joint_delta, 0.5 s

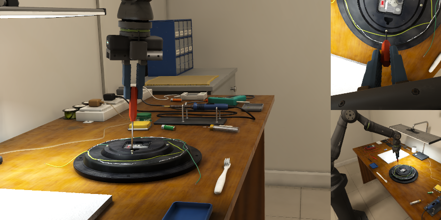R joints -34 42 75 0 58 -135, 535 351 177, 8 6 -100, -19 -98 -7, 15. Camera -368 753 326, 87 -46 -19, -48 -88 -5

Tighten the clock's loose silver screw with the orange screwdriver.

R498499504497495448491
